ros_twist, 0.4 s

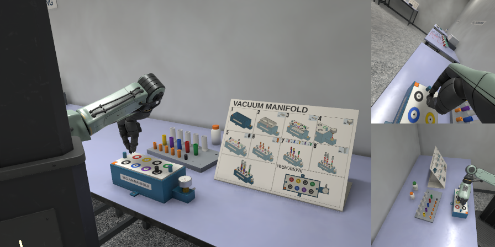R 311 -306 143, 7 1 -100, 95 29 7, 0, tips 19 42 148, 22 69 150, 8 54 76, -13 52 67. Base. Camera -722 -107 545, 88 -35 -31, -39 -92 -6

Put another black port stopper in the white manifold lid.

twist: {linear: {x: 0.003, y: 0.048, z: -0.037}, angular: {x: 0.00, y: 0.01, z: 0.16}}
gripper: {position: 0.000}
thumb: {thumb_x: 0.000, thumb_y: 0.000, thumb_z: 0.000}
index: {index_x: 0.000, index_y: 0.000, index_z: 0.000}
middle: {middle_x: 0.000, middle_y: 0.000, middle_z: 0.000}
ring: {ring_x: 0.000, ring_y: 0.000, ring_z: 0.000}
cmd_vel: {linear: {x: 0.000, y: 0.000}, angular: {z: 0.000}}
